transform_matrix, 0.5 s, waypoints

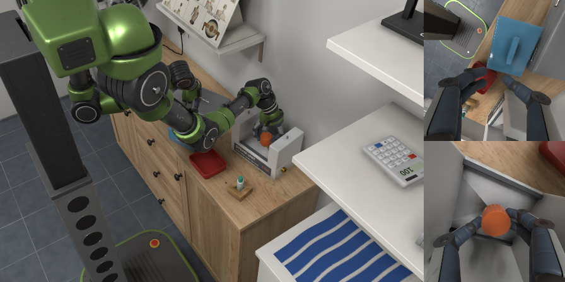R 623 -78 103, -6 7 -100, -59 80 9, 36, tips 0 -27 144, 12 26 146, -12 26 146. L 409 128 182, -6 -4 -100, 87 48 -7, 27, tips 0 23 146, 12 -22 147, -12 -21 147. Base. Camera -162 -921 1232, 38 60 -71, 84 -55 -2
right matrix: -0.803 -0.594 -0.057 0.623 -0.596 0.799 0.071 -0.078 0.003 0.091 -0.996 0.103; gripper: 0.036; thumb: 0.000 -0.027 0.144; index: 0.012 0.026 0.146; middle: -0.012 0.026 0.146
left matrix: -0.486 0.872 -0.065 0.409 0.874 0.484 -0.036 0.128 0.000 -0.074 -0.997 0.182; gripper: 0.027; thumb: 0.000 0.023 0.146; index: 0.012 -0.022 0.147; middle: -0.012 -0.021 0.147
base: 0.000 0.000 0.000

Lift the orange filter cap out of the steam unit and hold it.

right matrix: 0.026 -0.996 -0.082 0.624 -1.000 -0.025 -0.003 -0.077 0.001 0.083 -0.997 0.107; gripper: 0.021; thumb: 0.000 0.006 0.130; index: 0.012 0.000 0.137; middle: -0.012 -0.001 0.136
left matrix: -0.481 0.874 -0.060 0.409 0.876 0.480 -0.035 0.128 -0.002 -0.070 -0.998 0.182; index: 0.012 -0.021 0.147; middle: -0.012 -0.022 0.147
